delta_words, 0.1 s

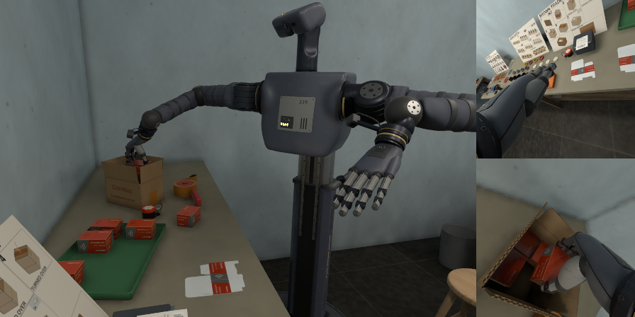R -419 353 1285, 8 98 15, -89 0 45, 80, tips 15 2 125, 21 98 127, 4 96 126, -13 96 122, -28 96 107. L 260 258 612, -4 100 -4, 72 5 69, 29, tips 56 -104 74, 27 -144 97, 5 -153 102, -17 -145 97, -40 -124 84. Base. Camera 1320, 0 25 97, 100 -1 0

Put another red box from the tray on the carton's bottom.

R right 15 down 26 away 1 tipnear 2 tipright 3 close 15t500517500i500493502m500496500r501497501l500501500 L near 1 open 1t500500500m500500500r500500500l500500501 B500500500
